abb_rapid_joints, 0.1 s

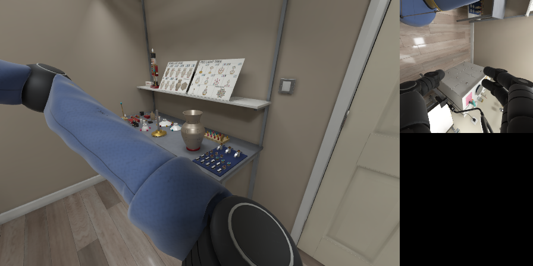R joints 111 16 -73 109 -50 51 76, 427 260 1135, -57 50 -66, -54 37 75, 84, tips 0 -60 177, 15 46 176, -15 46 176. Torso joints 432. Base. Head -72 22. Camera 84 -91 1285, 28 -88 -38, -95 -31 0
MoveAbsJ [110.6,16.2,-73.1,108.9,-49.6,51.1,76.4], vmax, fine, tool0;
g_MoveTo 83.7;
Set_thumb [0.0,-59.9,176.8];
Set_index [15.2,46.3,176.2];
Set_middle [-15.2,46.3,176.2];
Set_torso [432.5];
Set_base [0.0,0.0,0.0];
Set_head [-72.2,22.3];

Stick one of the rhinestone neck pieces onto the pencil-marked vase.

MoveAbsJ [108.6,20.8,-69.8,107.6,-43.3,57.6,67.1], vmax, fine, tool0;
g_MoveTo 64.1;
Set_thumb [0.0,-50.4,176.8];
Set_index [15.2,33.8,161.3];
Set_middle [-15.2,33.8,161.3];
Set_torso [431.6];
Set_head [-72.1,22.4];
